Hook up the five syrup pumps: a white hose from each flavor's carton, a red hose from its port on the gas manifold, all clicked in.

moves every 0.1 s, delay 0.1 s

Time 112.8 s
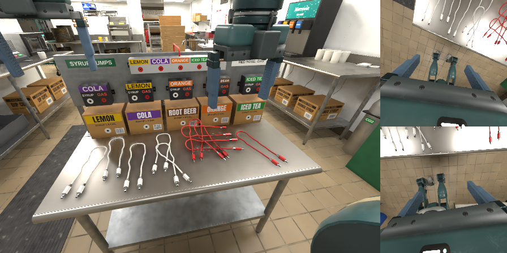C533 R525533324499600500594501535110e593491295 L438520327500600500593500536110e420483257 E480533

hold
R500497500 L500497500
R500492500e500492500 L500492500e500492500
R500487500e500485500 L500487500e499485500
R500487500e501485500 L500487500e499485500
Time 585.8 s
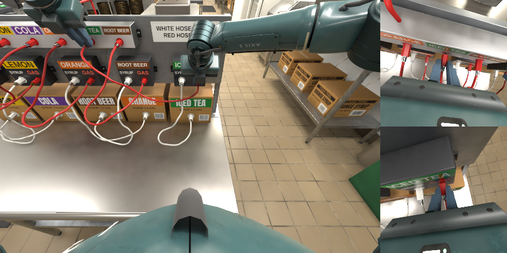C546 R508574381499582557600501500013e570515310 L423542379501584554600500499014e389509284 E500546

L500499517504500499500
L500499516505500492500
L500499513505500485500
L499499513505499482500e491509495
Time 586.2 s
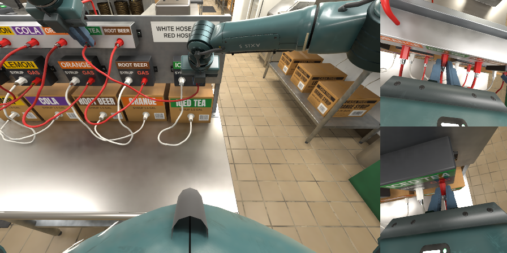C546 R508574381499582558600501500013e570515310 L423542380507584553600492499014e388511284 E500546

L499499512505499484500
L499499511504499497500
L500499511504500510500
L501499511504500517500
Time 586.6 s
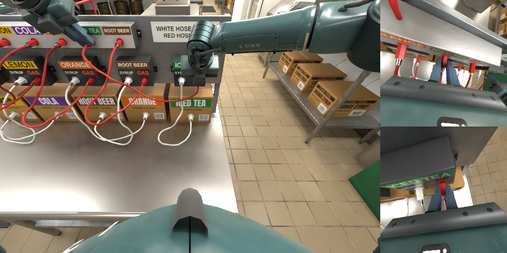C546 R508574381499582558600501500013e570515310 L423542380517583554598480500014e387511283 E500546

L501499511504500518500
L501499511504500511500
L500499511504501504500
hold
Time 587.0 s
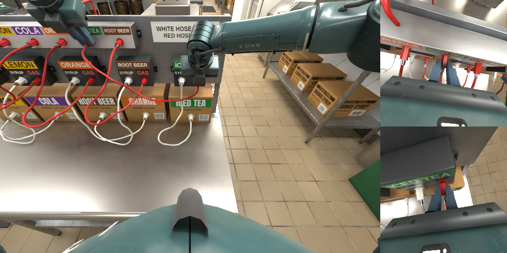C546 R508574381499582558600501500013e570515310 L423542380501584554600499500014e390508285 E500546

hold
L500499513504500493500
L500499514504500485500
L500499514504500481500
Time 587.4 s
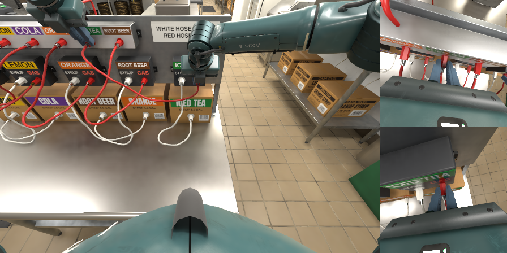C546 R508574381499582558600501500013e570515310 L423542381507584553600492500014e389510284 E500546

L500499513505500484500
L500500512505500497500
L500500512505499511500
L501500512504499518500
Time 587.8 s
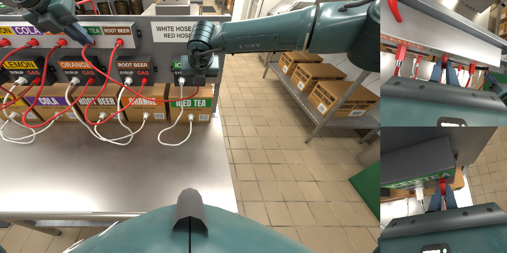C546 R508574381499582558600501500013e570515310 L423542381520582554597477500012e387513283 E500546

L501500512504500517500
L501500507503501511500
L501501502502501504500
L501501499
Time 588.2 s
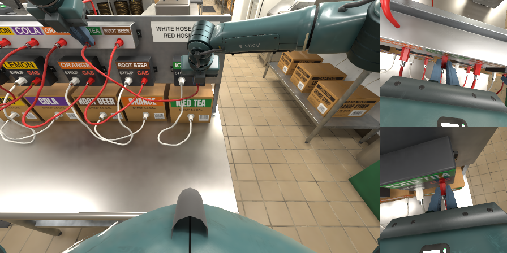C546 R508574381499582558600501500013e570514309 L423542381500584554600500500012e390509284 E500546

L501501497501501500500e498497496
L501501497
hold
hold
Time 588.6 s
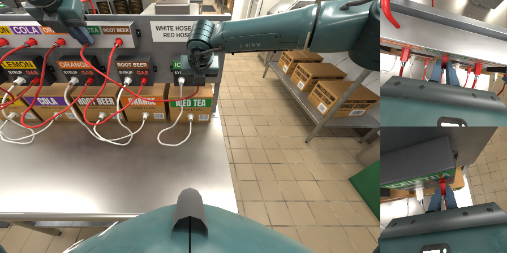C546 R508574380499582557600501500013e570514309 L423542380501583555600500500012e390508283 E500546

L501500504500500500500
L501499510501500499500
R500501498 L500499513502500492500
L500499514504500485500
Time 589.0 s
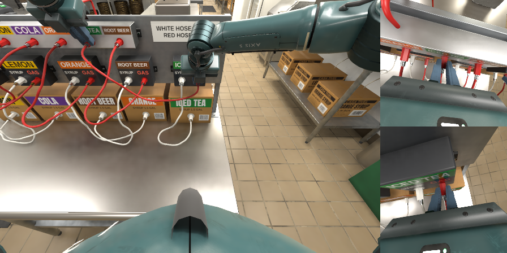C546 R508574381499582558600501500013e570514310 L423542381501584554600499500012e391508285 E500546

L499499514504500482500
L499499514504499483500
L499499514505499496500
L500499514506499510500
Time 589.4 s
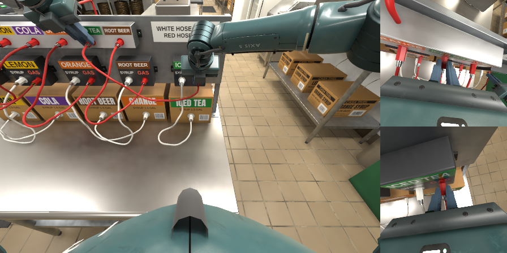C546 R508574381499582558600501500013e570515310 L423542381521582553597475500012e388513284 E500546

L500499514505499518500
L501499514505500517500
L500499514505500503500
L500499514505500491500
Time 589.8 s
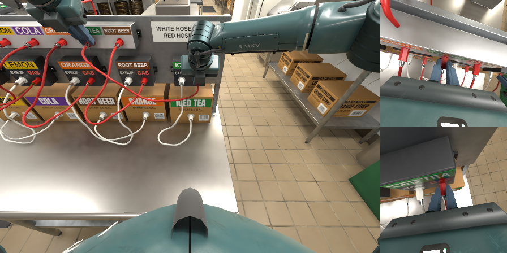C546 R508574381499582558600501500013e570515310 L423542381503585553600497500012e390509285 E500546

L500499514505500498500
L500499513505500509500
L501499508504500509500
L501500503503500504500e500495497
